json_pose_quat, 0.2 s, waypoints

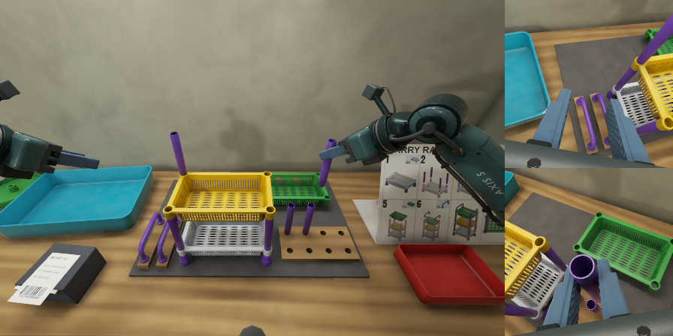R 544 -180 1084, 58 48 -66, 64 -77 0, 19. L 476 342 1108, 67 -30 -68, -42 -91 0, 37. Base. Head 0 36. Camera 117 0 1352, 81 0 -59, 0 -100 0
{"right": {"position": [0.544, -0.180, 1.084], "rotation": [0.141, -0.856, -0.310, -0.390], "gripper": 0.019}, "left": {"position": [0.476, 0.342, 1.108], "rotation": [0.084, 0.895, -0.197, 0.392], "gripper": 0.037}, "base": [0.000, 0.000, 0.000], "head": [0.000, 0.631]}

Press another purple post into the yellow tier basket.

{"right": {"position": [0.558, -0.147, 1.116], "rotation": [0.141, -0.854, -0.310, -0.393], "gripper": 0.010}, "left": {"position": [0.476, 0.343, 1.108]}, "base": [0.000, 0.000, 0.001], "head": [0.014, 0.631]}
